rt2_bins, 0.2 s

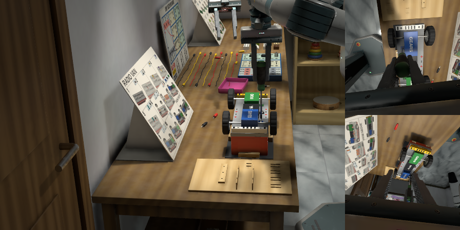R 544 -192 316, 0 66 -75, -100 0 0, 52. L 465 161 251, 0 0 -100, 100 -8 0, 29. Base. Camera 718 1789 760, 3 -93 -36, -100 -1 -6

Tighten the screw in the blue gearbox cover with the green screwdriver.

0 128 128 128 128 128 128 152 128 128 129 128 128 210 218 128 128 128
